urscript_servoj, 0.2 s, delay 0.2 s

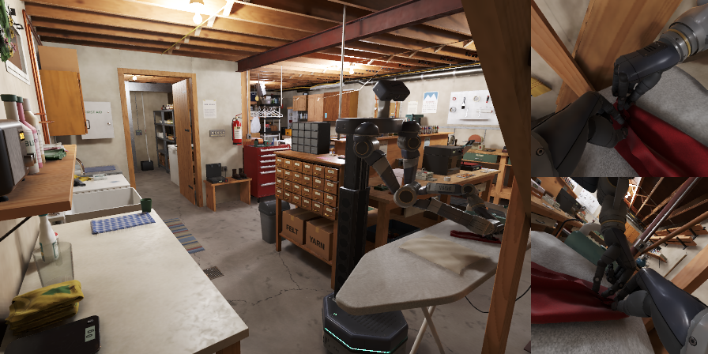R joints -11 46 -30 27 101 -56 -101, 546 159 55, 5 54 -84, 7 84 55, 0, tips 15 40 126, 16 54 126, 6 45 63, -10 43 56, -22 42 51. L joints 54 13 -51 89 34 -60 -6, 511 184 46, 0 -34 -94, -100 8 -3, 0, tips 15 -35 124, 16 -58 126, 6 -44 74, -10 -40 66, -21 -39 60. Torso joints 701. Base. Camera 917 -1456 630, -78 58 -21, 60 80 -1
servoj([-0.1991, 0.8058, -0.5169, 0.4661, 1.7622, -0.9800, -1.7657]) # right
rq_move(255) # right
set_thumb([0.015, 0.040, 0.126]) # right
set_index([0.016, 0.054, 0.126]) # right
set_middle([0.006, 0.045, 0.063]) # right
set_ring([-0.010, 0.043, 0.056]) # right
set_little([-0.022, 0.042, 0.051]) # right
servoj([0.9502, 0.2326, -0.8929, 1.5466, 0.5923, -1.0528, -0.0980]) # left
rq_move(254) # left
set_thumb([0.015, -0.035, 0.124]) # left
set_index([0.016, -0.058, 0.126]) # left
set_middle([0.006, -0.044, 0.074]) # left
set_ring([-0.010, -0.040, 0.066]) # left
set_little([-0.021, -0.039, 0.060]) # left
set_torso([0.701])
set_base([0.000, 0.000, 0.0000])

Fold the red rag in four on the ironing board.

rq_move(234) # right
set_thumb([0.015, 0.030, 0.123]) # right
set_index([0.015, 0.064, 0.125]) # right
set_middle([0.006, 0.043, 0.071]) # right
set_ring([-0.010, 0.041, 0.065]) # right
set_little([-0.021, 0.040, 0.056]) # right
servoj([0.9500, 0.2319, -0.8931, 1.5457, 0.5922, -1.0512, -0.0985]) # left
